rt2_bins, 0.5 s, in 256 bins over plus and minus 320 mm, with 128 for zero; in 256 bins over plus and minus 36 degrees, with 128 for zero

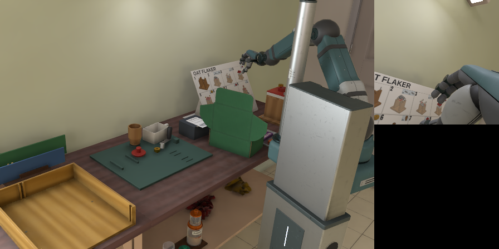R 167 752 1144, -6 60 -80, 35 76 55, 42, tips 15 18 124, 21 76 125, 4 75 125. Base. Camera -974 -703 1613, 46 79 -40, 88 -48 5

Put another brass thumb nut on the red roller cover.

0 128 128 128 128 128 128 142 128 128 128 128 128 128 128 128 128 127 128 143
